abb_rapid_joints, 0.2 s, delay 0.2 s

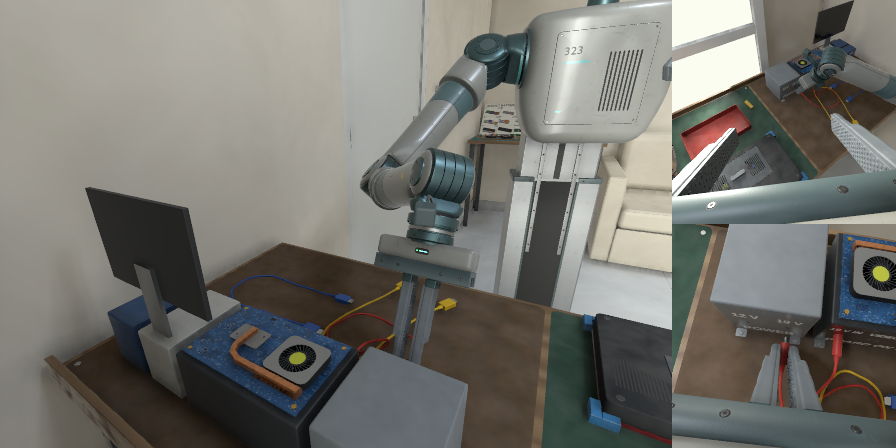R joints 42 31 -35 89 29 -88 40, 757 -322 59, 45 -10 -89, -21 -98 0, 11. L joints 73 33 -46 134 -113 87 49, 552 30 406, 51 -58 -64, -68 -73 12, 128. Torso joints 751. Base. Camera 1118 -269 400, -87 -35 -36, -35 93 -5
T_ROB_R: MoveAbsJ [42.3,30.8,-35.0,88.8,29.1,-87.8,40.1], vmax, fine, tool0;
T_ROB_R: g_MoveTo 11.1;
T_ROB_L: MoveAbsJ [73.0,33.4,-46.4,134.4,-112.6,87.5,49.2], vmax, fine, tool0;
T_ROB_L: g_MoveTo 128.0;
Set_torso [750.8];
Set_base [0.0,0.0,0.0];

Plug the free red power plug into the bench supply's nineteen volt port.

T_ROB_R: MoveAbsJ [43.0,30.4,-35.1,87.2,29.1,-87.1,39.4], vmax, fine, tool0;
T_ROB_R: g_MoveTo 0.2;
